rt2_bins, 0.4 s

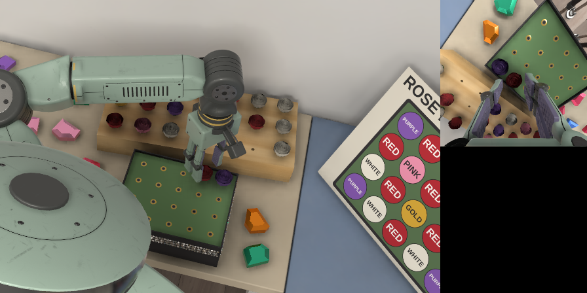R 618 36 120, 0 0 -100, -92 39 0, 42. Base. Camera -137 -300 1261, 56 23 -79, 54 -83 13

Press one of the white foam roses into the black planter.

0 177 131 151 128 129 132 165 128 128 128
